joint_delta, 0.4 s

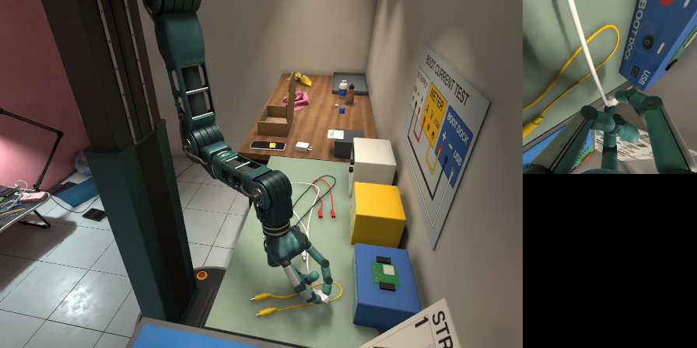R joints 37 3 94 1 -88 -7, 445 -250 59, 66 -37 -66, 57 -33 75, 24, tips 0 29 107, 16 9 153, -12 7 151. Torso joints 773. Base. Camera 447 -690 629, -22 81 -54, 97 25 -2

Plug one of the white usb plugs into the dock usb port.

R585569436546471149485t500500500i485491492m514492491 B500500500
